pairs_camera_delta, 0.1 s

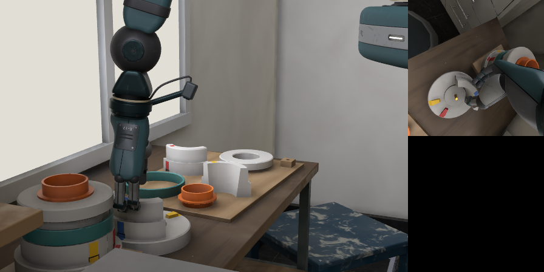R -110 91 937, 0 65 76, -20 74 -64, 36, tips 15 21 124, 21 72 125, 4 72 125. Base. Camera 404, 0 -97 -22

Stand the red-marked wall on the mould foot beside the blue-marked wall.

position x=+5 y=-42 z=+26 rotation rx=+0.5 ry=+1.6 rz=-0.2 grip=+1 thumb thumb_x=+0 thumb_y=+0 thumb_z=+0 index index_x=+0 index_y=+0 index_z=+0 middle middle_x=+0 middle_y=+0 middle_z=+0 | base forward=+0 left=+0 turn_left=+0.0
